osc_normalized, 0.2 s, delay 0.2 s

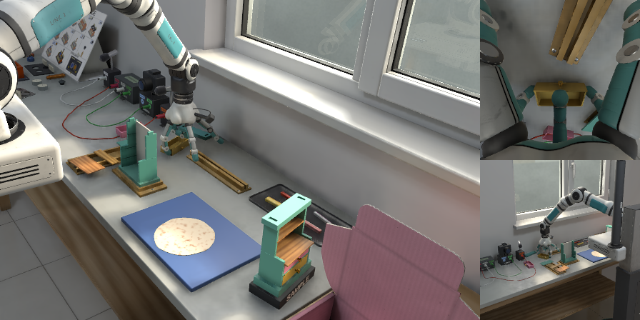R 641 265 789, 0 0 -100, -86 50 0, 115, tips 0 -120 127, 111 -36 130, 34 43 148, 13 -17 94, -50 -18 148. Base. Camera -51 -873 1461, 56 68 -47, 80 -60 7

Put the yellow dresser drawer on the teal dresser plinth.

[-0.017, 0.021, 0.103, 0.010, -0.002, -0.050, -0.27, 0.000, 0.000, 0.000, 0.000, 0.000, 0.000, 0.000, 0.000, 0.000, 0.000, 0.000, 0.000, 0.000, 0.000, 0.000, 0.000, 0.000, 0.000]
